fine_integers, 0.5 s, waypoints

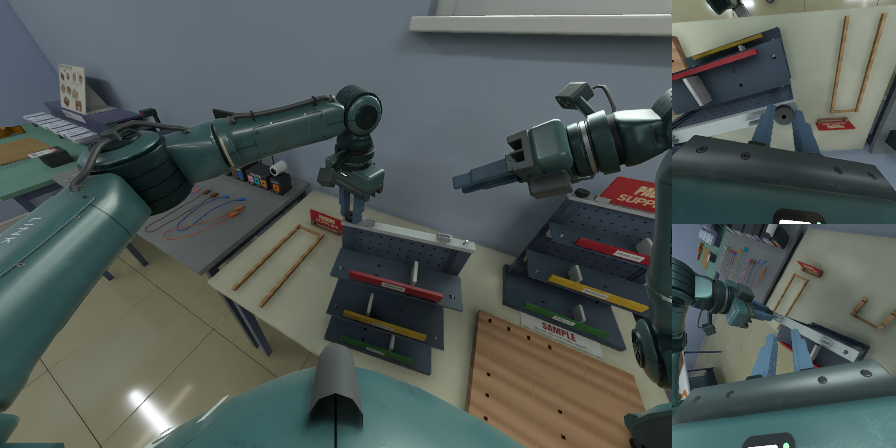R 426 -209 449, 46 61 -64, 35 -79 -50, 20. L 492 -33 332, 1 0 -100, 73 69 1, 25. Base. Head 0 42. Camera 113 0 643, 74 0 -67, 0 -100 0
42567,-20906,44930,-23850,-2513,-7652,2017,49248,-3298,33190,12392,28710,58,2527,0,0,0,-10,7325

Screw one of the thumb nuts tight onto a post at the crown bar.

42581,-20903,44964,-23864,-2501,-7673,2017,49252,-3312,33212,12400,28710,-8,4027,-7,22,10,-16,7326
